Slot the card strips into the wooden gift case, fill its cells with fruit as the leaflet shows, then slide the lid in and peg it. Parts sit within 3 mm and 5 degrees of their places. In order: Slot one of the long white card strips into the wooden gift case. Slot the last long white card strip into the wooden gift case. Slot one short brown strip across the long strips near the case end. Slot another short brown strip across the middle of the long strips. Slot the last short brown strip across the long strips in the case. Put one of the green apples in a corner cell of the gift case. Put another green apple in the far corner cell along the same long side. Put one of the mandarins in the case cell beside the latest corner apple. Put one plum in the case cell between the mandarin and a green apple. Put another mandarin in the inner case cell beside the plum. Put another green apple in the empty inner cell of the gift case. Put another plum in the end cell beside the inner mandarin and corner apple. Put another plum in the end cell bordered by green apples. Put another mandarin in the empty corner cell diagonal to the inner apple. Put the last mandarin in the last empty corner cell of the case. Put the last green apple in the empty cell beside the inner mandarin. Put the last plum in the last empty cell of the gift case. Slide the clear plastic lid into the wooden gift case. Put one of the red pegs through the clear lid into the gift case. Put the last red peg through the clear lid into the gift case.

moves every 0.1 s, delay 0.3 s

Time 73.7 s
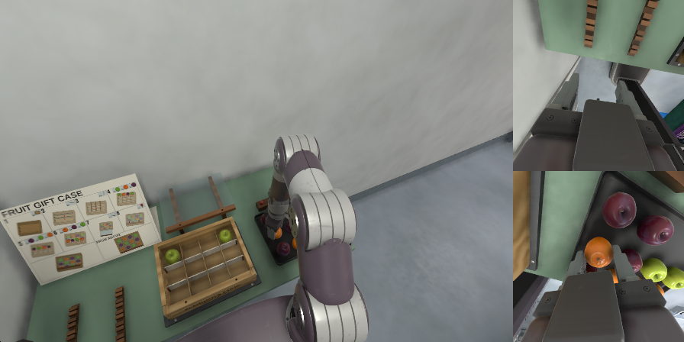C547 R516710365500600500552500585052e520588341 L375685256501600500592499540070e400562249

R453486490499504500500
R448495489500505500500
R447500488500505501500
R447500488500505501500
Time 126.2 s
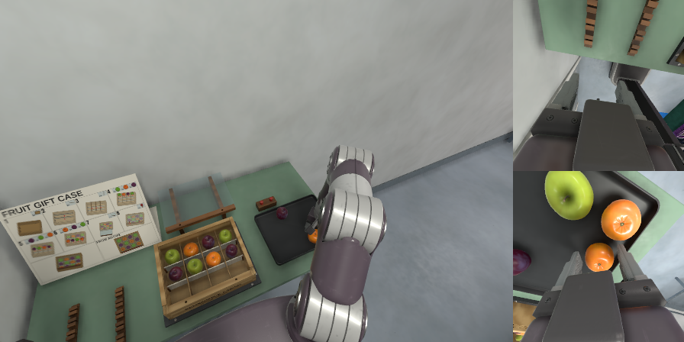C547 R558717366500600500585500448054e551595340 L375685257501600500592499540070e399562249

R500485499
R500471499
R497457498
R491451495
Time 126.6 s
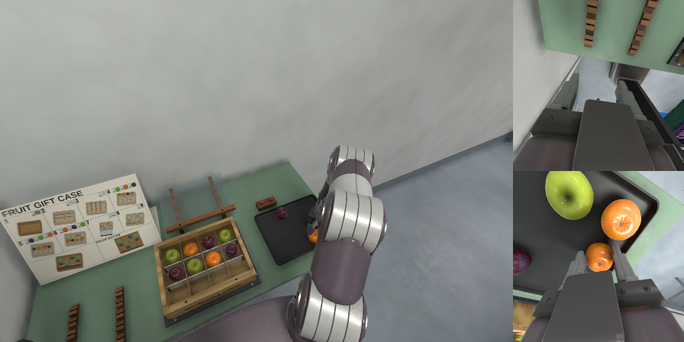C547 R558717366500600500585500448051e550595340 L375685257501600500592499540070e399562249

R477459488
R462474481
R452488477499499500500
R449495477
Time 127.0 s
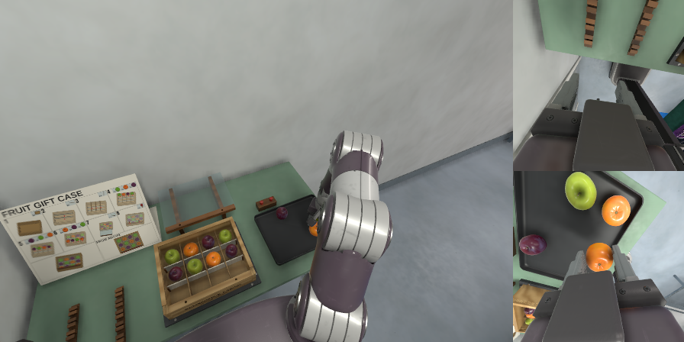C547 R556699365500600501585500448051e548581335 L375685257501600500592500540070e399562249

R448499476499499501500
R448500476500499501500
R448500475500499501500
R447500475
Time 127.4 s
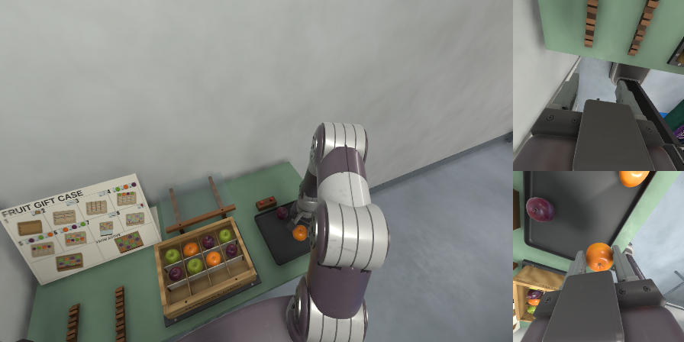C547 R536695356501600501586499449051e536573330 L375685257501600500592500540070e400562249

R448500475499499501500
R448500476499498501500
R448500476
R448500476
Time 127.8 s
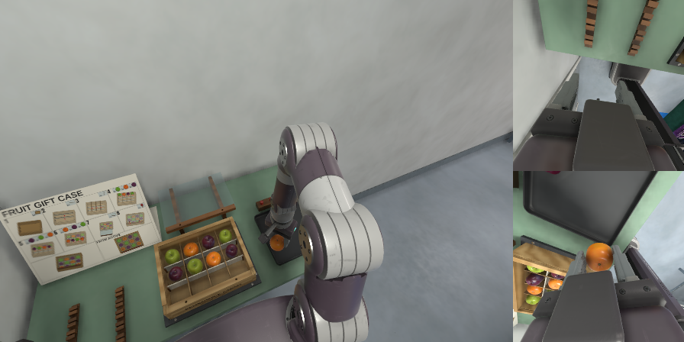C547 R515695347501600501586500450051e521571327 L375685257501600500592500540070e400562250

R448500476500499501500
R447500476
R448500476499499501500
R448500476499499502500
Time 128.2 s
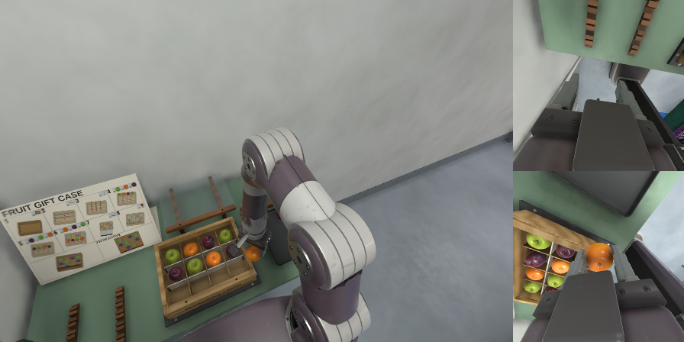C547 R493695337501600501587499451051e505570321 L375685257501600500592499540070e400562250

R447500476499498502500
R447500476
R448500476
R448500476499499501500
